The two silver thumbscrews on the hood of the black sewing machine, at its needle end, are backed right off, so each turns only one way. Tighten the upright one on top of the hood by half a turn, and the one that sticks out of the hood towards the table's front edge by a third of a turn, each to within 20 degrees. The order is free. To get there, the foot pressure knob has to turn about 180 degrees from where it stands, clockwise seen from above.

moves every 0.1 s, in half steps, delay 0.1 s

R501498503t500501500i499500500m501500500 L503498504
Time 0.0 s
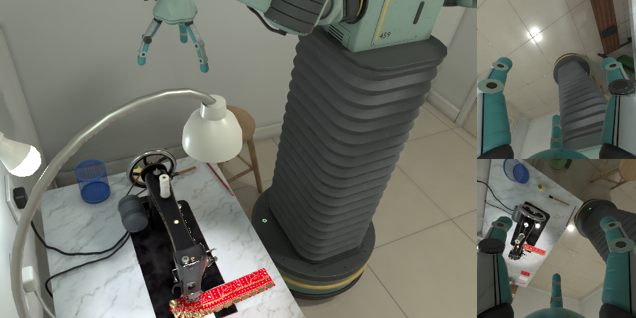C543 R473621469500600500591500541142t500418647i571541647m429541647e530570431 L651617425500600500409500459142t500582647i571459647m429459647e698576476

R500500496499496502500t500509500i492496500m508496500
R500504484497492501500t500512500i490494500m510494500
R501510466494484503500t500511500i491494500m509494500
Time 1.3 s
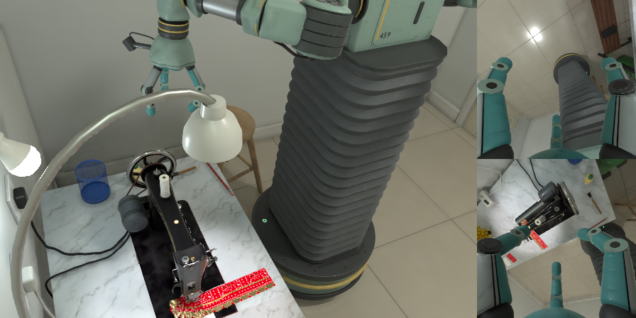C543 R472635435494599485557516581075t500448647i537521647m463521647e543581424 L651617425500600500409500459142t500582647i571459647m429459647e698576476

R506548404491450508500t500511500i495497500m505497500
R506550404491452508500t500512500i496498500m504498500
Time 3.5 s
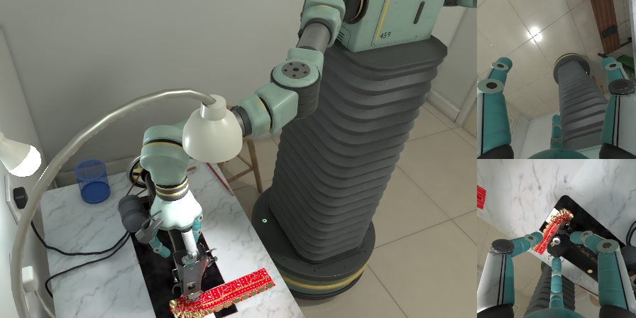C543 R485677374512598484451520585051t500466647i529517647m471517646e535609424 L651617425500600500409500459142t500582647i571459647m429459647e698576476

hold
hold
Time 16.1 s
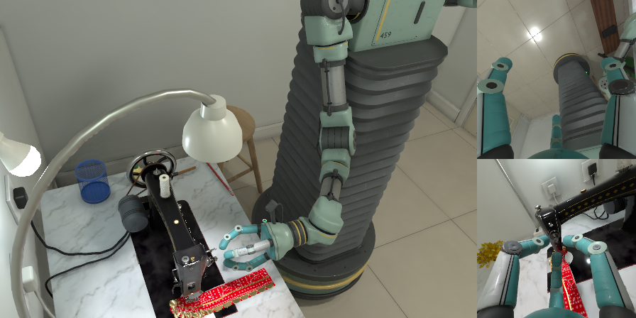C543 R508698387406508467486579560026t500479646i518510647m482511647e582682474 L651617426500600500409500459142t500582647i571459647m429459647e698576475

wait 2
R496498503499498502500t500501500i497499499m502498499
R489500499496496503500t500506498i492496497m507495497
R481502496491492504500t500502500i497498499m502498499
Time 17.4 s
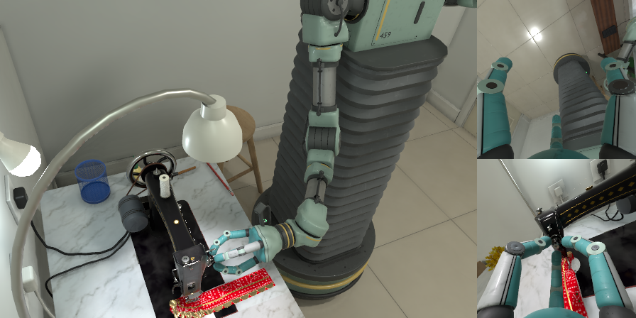C543 R503699385409500459477583550020t500482647i516509647m485509647e572685477 L651617426500600500409500459142t500582647i571459647m429459647e698576475

hold
Rt500504500i496498500m504498500
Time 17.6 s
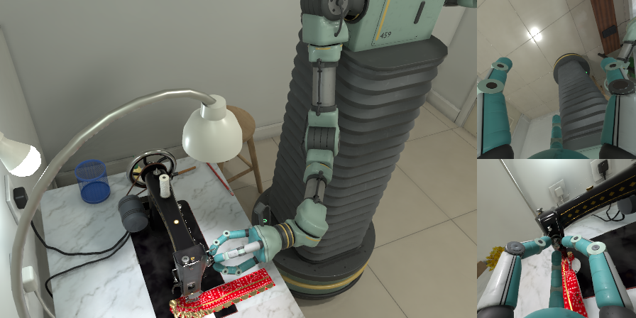C543 R503699385409500458477583550020t500482647i516509647m485509647e572685477 L651617426500600500409500459142t500582647i571459647m429459647e698576475

Rt500505500m504497500
Rt500505500i496497500m505497500
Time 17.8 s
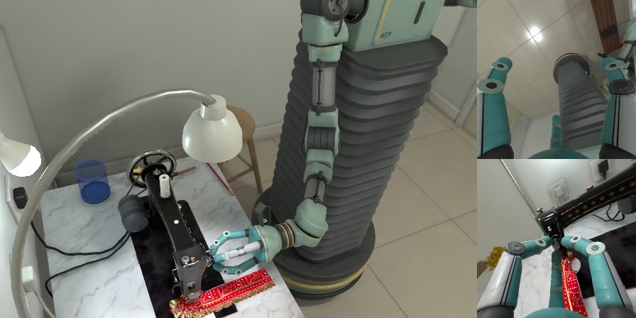C543 R503699385409500458477583550015t500485647i514508647m487508647e572685477 L651617426500600500409500459142t500582647i571459647m429459647e698576475

Rt500505500i496497500m505497500
Rt500505500i496497500m505497500
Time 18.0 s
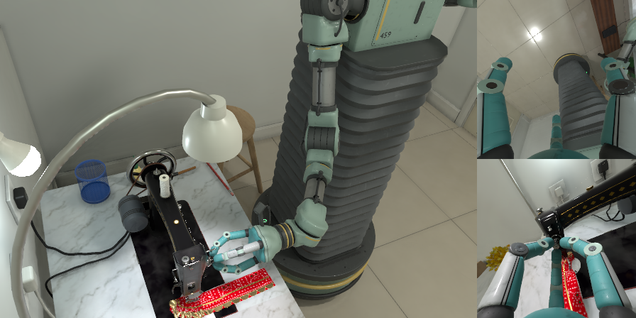C543 R503699385409500458477583550009t500488647i512506647m490506647e572685477 L651617426500600500409500459142t500582647i571459647m429459647e698576475

Rt500500499i495498500m505497500
Rt500502499i498499499m503498499
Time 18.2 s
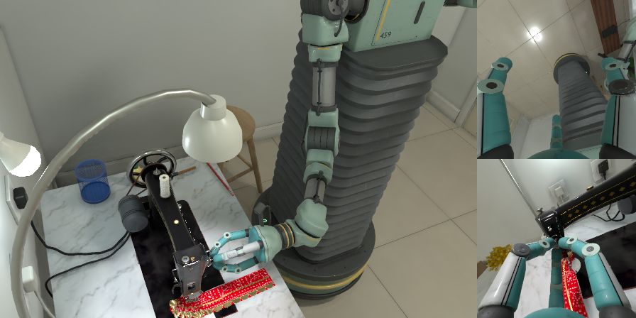C543 R503699385409500458477583550008t500487647i511506648m490505648e572685477 L651617426500600500409500459142t500582647i571459647m429459647e698576475

Rt500508496i491495495m509495494
Rt500514494i485491490m516491489
Rt500516492i481489487m520489486
R500496504498500499500t500515492
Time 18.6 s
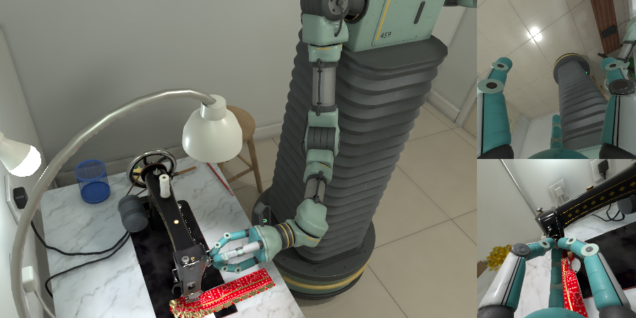C543 R503699384409500458477583550005t500489647i510505647m492505647e572685477 L651617425500600500409500459142t500582647i571459647m429459647e698576475

R500496504489500496500m519489487
R500496504478500490500
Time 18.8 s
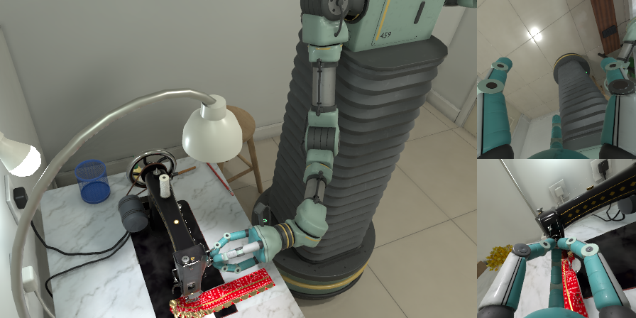C543 R503699384409500458478585548005t500489646i510505646m492505647e572685477 L651617425500600500409500459142t500582647i571459647m429459647e698576475

R500496504461500483500
R501496503445500476500
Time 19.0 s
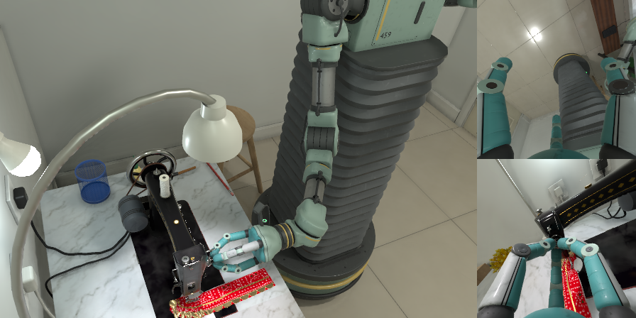C543 R503699384409500458481589542005t500489646i510505646m491504647e571685477 L651617425500600500409500459142t500582647i571459647m429459647e698576475

R501496503426500468500
R500496504412500460500
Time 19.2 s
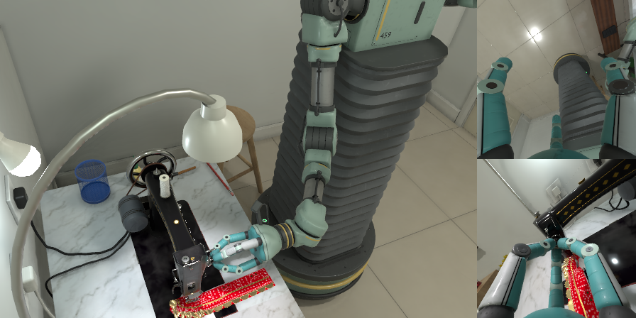C543 R503699384409500459488596526005t500489646i510505646m492505647e569685477 L651617425500600500409500459142t500582647i571459647m429459647e698576475

R500496504404500458500
R500496504401500456500
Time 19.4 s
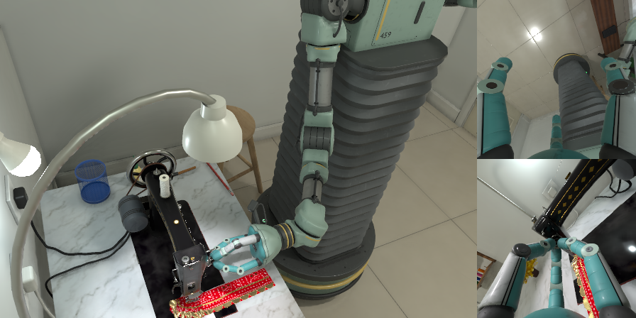C543 R503699384409500458499600501005t500489646i510505646m491504647e567686478 L651617426500600500409500459142t500582647i571459647m429459647e698576475

R500496504399500455500
R500496504398500454500
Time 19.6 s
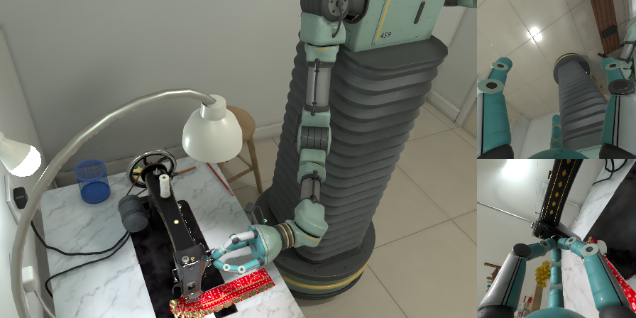C543 R503699384409499459511596474005t500490646i510505646m491504647e565686478 L651617425500600500409500459142t500582647i571459647m429459647e698576475

R500496504398498454500
R500496504399500455500
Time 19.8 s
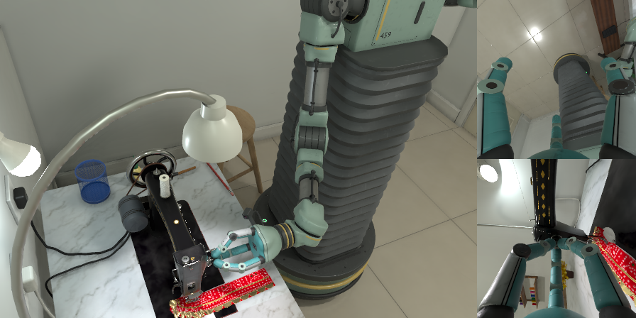C543 R503699384409499459523582448005t500490646i510505646m491505647e563686478 L651617425500600500409500459142t500582647i571459647m429459647e698576475

R503498504399500455500
R501498503402500454500
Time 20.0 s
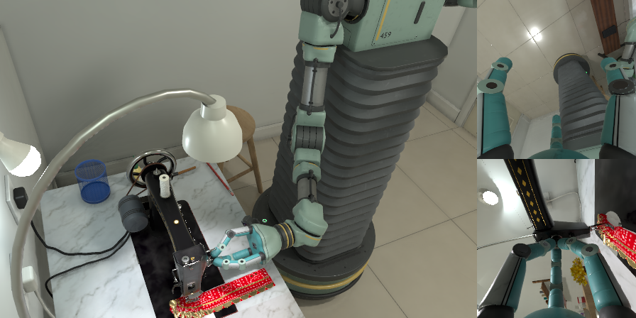C543 R503699384409499459534556424005t500490646i510505646m491505647e561686478 L651617426500600500409500459142t500582647i571459647m429459647e698576475

R501498503409498458500
R501498503419498464500
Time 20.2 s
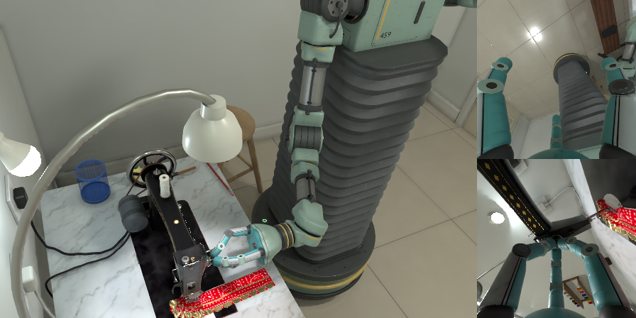C543 R503699385409500459538537415005t500490646i510505646m491504647e559686479 L651617426500600500409500459142t500582647i571459647m429459647e698576475

R501498503436500471500
R501498503453500478500
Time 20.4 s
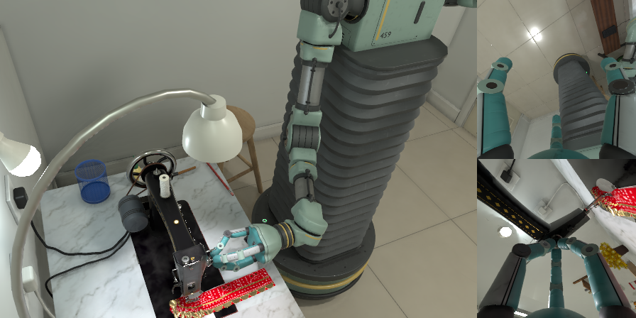C543 R503699385409499458541515410005t500490646i510505646m491505647e557686479 L651617426500600500409500459142t500582647i571459647m429459647e698576475

R501498503473500487500
hold
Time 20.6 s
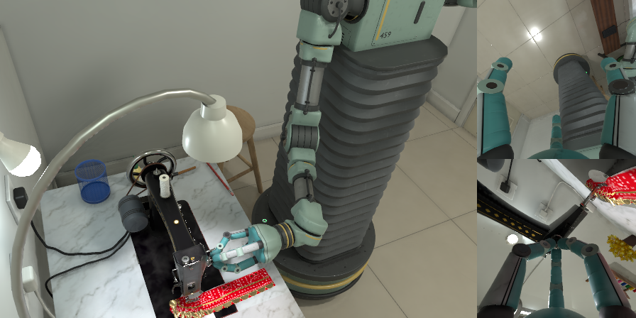C543 R503699385409500459541504409005t500490646i510505646m491505647e557686479 L651617426500600500409500459142t500582647i571459647m429459647e698576475

hold
hold
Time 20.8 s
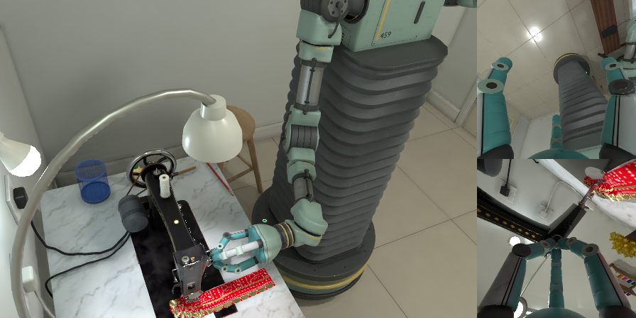C543 R503699385409500458542502409005t500490646i510505646m491505647e557686479 L651617426500600500409500459142t500582647i571459647m429459647e698576475

hold
R503498504t500507496i491494494m510495494
R506498506t500501500i499500500m501500500
R514498508t500498500i501501500m499501500
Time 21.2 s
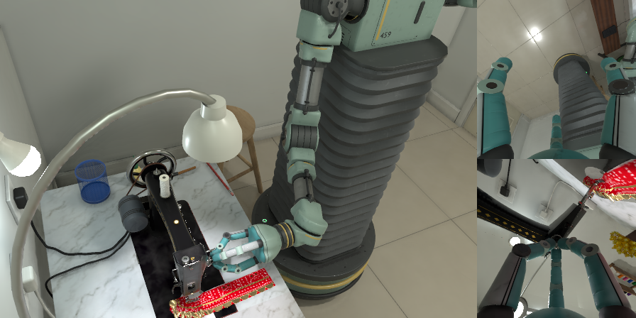C543 R503699385409500458541502409006t500489647i510506647m490505647e557686479 L651617426500600500409500459142t500582647i571459647m429459647e698576475

R523496513t500499500
R534496517t500499499i501500499m500500499e532504509
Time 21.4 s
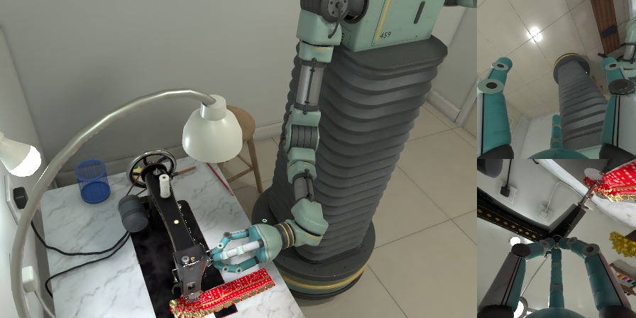C543 R504699385409500459541502409009t500488647i510506647m489506648e558687479 L651617425500600500409500459142t500582647i571459647m429459647e698576475

R544494520502502501500t500500499m501499499
R556494523t500492500i508504500m492504500
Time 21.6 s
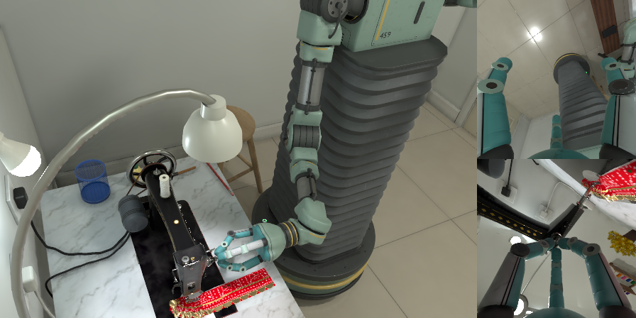C543 R507699387409500459541502409008t500488646i511506646m490506647e560687481 L651617425500600500409500459142t500582647i571459647m429459647e698576475

R567494524503504504500t500483501i515508501m485509500
R570494523503504504500t500476501i521512501m479513500
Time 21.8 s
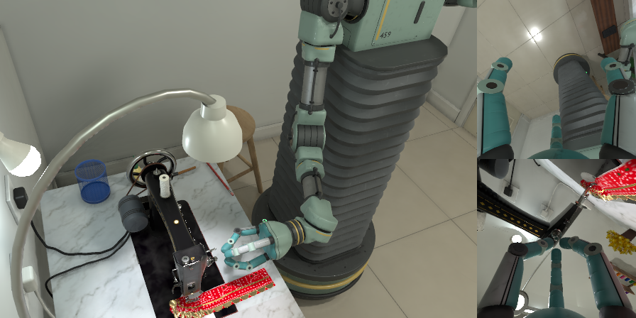C543 R512699388409500459541503409022t500480647i517509646m484509647e564688482 L651617426500600500409500459142t500582647i571459647m429459647e698576475

R567494519503506504500t500482500m483510500
R557494514
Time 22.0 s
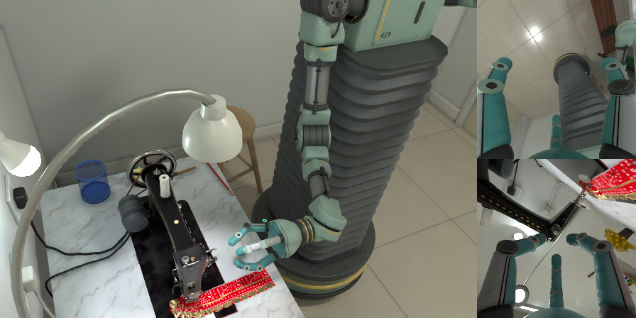C543 R517699390408499460539505408051t500465647i529517647m472516647e568688483 L651617426500600500409500459142t500582647i571459647m429459647e698576475

R542494510502504501500
R526494508
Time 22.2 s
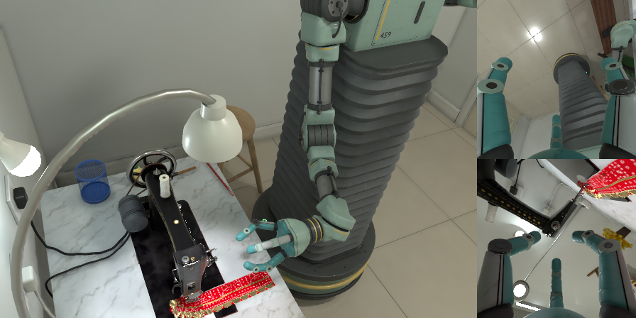C543 R521699391408499462538505408059t500463647i533519647m468519647e571687483 L651617426500600500409500459142t500582647i571459647m429459647e698576475

hold
hold
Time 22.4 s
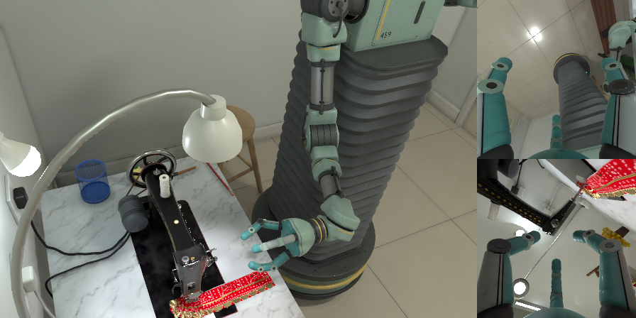C543 R523699391407499462538506408060t500462647i533519647m467519647e572687483 L651617426500600500409500459142t500582647i571459647m429459647e698576475

hold
hold
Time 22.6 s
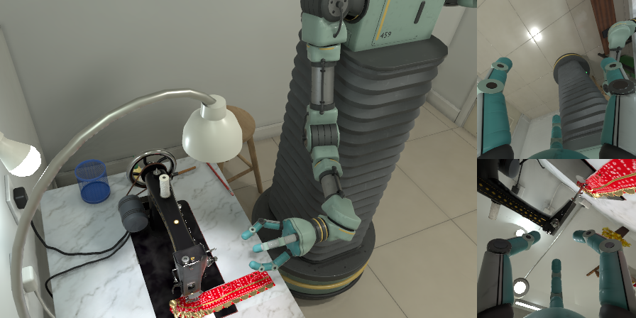C543 R523699391407499462538506408060t500462647i533519647m467519647e572687483 L651617426500600500409500459142t500582647i571459647m429459647e698576475

hold
hold
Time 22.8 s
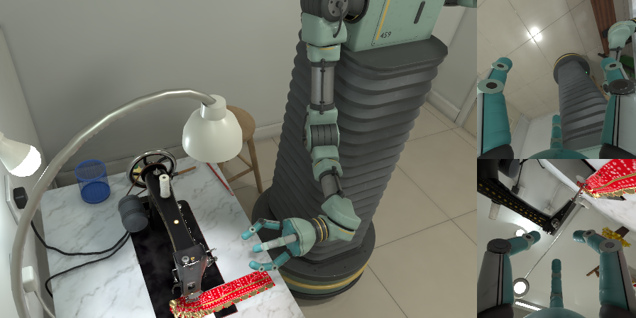C543 R523699391407499462538506408060t500462647i533519647m467519647e573687483 L651617426500600500409500459142t500582647i571459647m429459647e698576475

hold
hold
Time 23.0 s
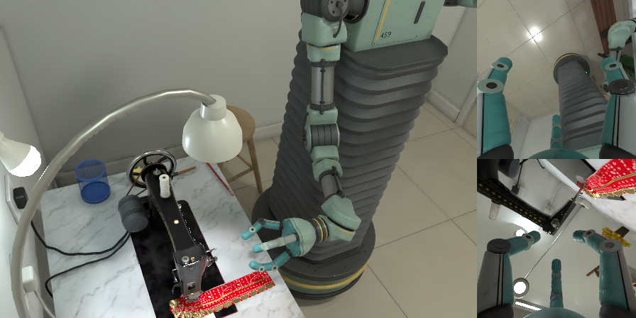C543 R523699391407499462538506408060t500462647i533519647m467519647e572687483 L651617426500600500409500459142t500582647i571459647m429459647e698576475

hold
hold
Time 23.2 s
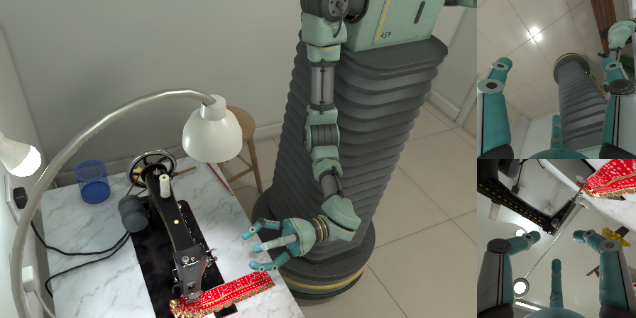C543 R523699391407499462538506408060t500462647i533519647m467519647e572687483 L651617426500600500409500459142t500582647i571459647m429459647e698576475

done
